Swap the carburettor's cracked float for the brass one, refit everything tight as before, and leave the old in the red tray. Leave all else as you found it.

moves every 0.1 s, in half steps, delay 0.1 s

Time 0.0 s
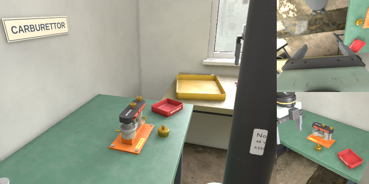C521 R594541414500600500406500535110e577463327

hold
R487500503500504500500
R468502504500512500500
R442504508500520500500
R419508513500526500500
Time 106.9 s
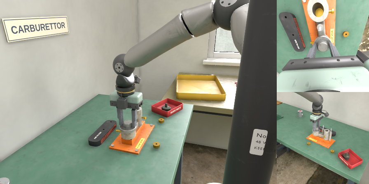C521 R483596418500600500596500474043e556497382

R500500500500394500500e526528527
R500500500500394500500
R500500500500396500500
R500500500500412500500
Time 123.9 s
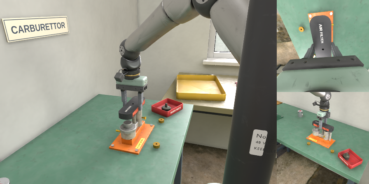C521 R488585431500600500407500535054e538488365

R500510500
R500510500
R500510500
R500510500
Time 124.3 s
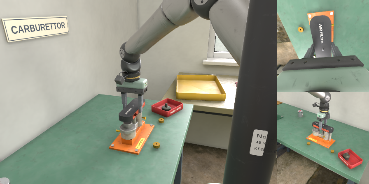C521 R488588431500600500407500535054e538489366

R500508500
hold
hold
R500502500500500500518
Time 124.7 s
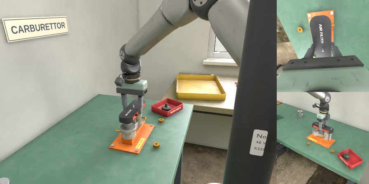C521 R488589431500600501407500535054e537489366

hold
hold
hold
R500494500
R500478500
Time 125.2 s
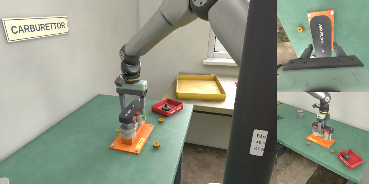C521 R488589431500600501407500535072e537489366

R502464499500496500500
R511460490500484500500
R524462477500466500500
R546472456498438500500
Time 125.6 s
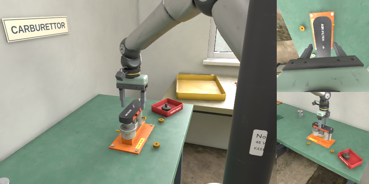C521 R489583430500600501405500530072e539486364

R562490441498414500467
R565518438500406500500
R557546444500404500500
R546570456500404498500
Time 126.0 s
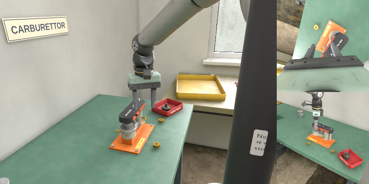C521 R501581418500600500404500472040e551477357

R533586469500404498500
R519592480498402500500
R511586490498410500500
R505568495500430500500
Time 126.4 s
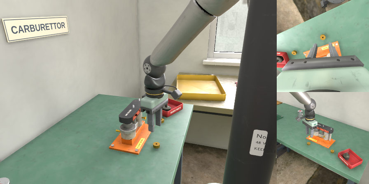C521 R509599411500600500449500414039e556479362

R502544499502452500500
R500520498500476500500
R500504500
hold
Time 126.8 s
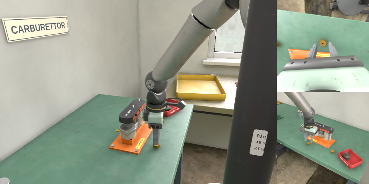C521 R510609410500600500486500401039e556484369

hold
R500518500
R500534500
R500532500
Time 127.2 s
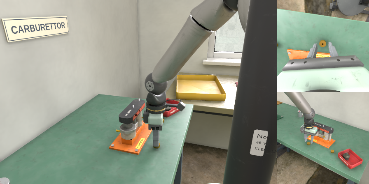C521 R510612410500600500486500401039e555485370

R502520500
R500510500
hold
hold
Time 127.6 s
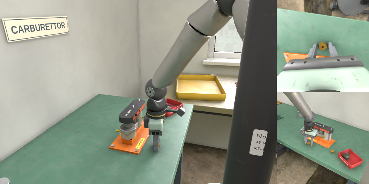C521 R510616410500600500486500401039e554488373

R500500500500500500461
R500500500
hold
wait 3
R500476500502486500500
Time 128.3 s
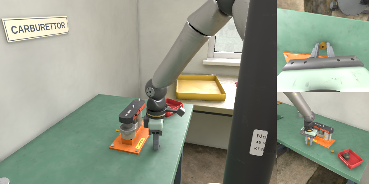C521 R510616410500600500486500401025e554488372

R500448500502470500500
R500420502500456500500
R497402503498444500500
R495392505500440500500
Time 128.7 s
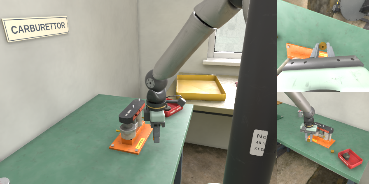C521 R510605411500600501507501400025e559483368

R494392507500438500500
R491392510500438498500
R487392511500438500500
R484392515498438500500
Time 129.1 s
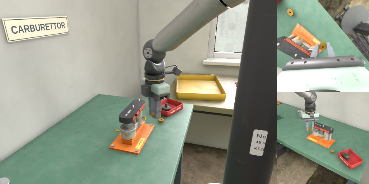C521 R508581412500600501552501414025e567476360

R483392520498438500500
R478396523500438500500
R472398528500438500500
R464408536500438500500
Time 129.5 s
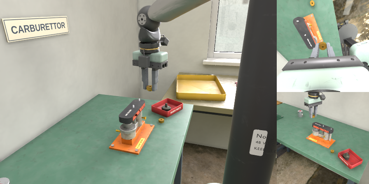C521 R504557416500600500585500448025e570475358

R461426542500438500500
R458464543500438500500
R459506541500438500500
R466552537500440500500
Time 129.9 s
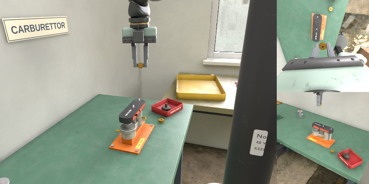C521 R496540424500600500600500494025e566481367

R472586528502440500500
R481604520502438500500
R486608513500438500500
R494602509500442500500
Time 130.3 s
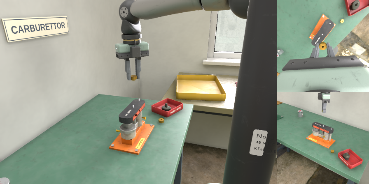C521 R490557431500600500592500540025e563491378

R497590503502450500500
R498566500502468500500
R500540500500486500500
R500520500
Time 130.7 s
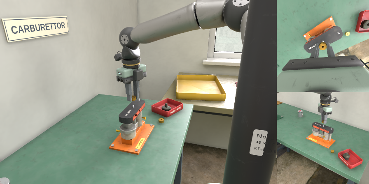C521 R489577432500600501571499570025e564498385

hold
hold
hold
hold
R500504500
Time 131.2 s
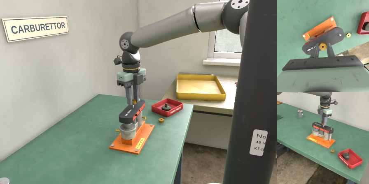C521 R489579432500600500570499571025e563499386

R500508500
R500510500
R500512500
R500512500
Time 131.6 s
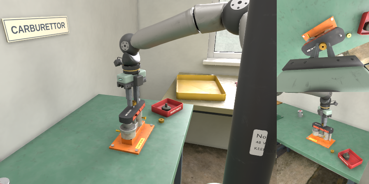C521 R489581432500600500570499571025e563500386

R500510500
hold
hold
R500502500500544500500
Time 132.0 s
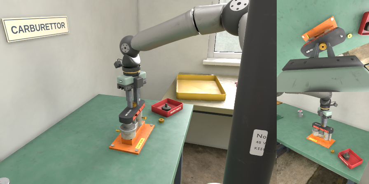C521 R489583432500600500570499571025e563500386

R500504500500588502500
R500502500500604500500
R500502500500604500500
R500502500500604502500
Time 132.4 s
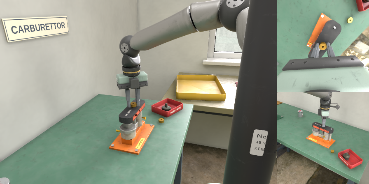C521 R489583432500600500599500516025e560497384

R500502500500604500500
R502504500500604500500
R502504500502604500500
R502502500502604500500
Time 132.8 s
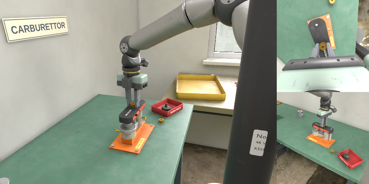C521 R489583432500600500580500440025e556494379

R502502500500604500500
R502502500500604500500
R502502500502602500500
R502502500502602500500
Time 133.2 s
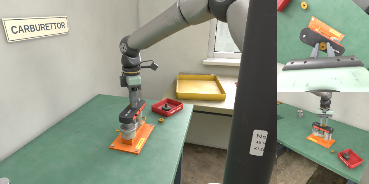C521 R489583432500600500513500401025e551491375

R502502500500604500500
R502502500500604500500
R502502500500604500500
R502502499500604500500
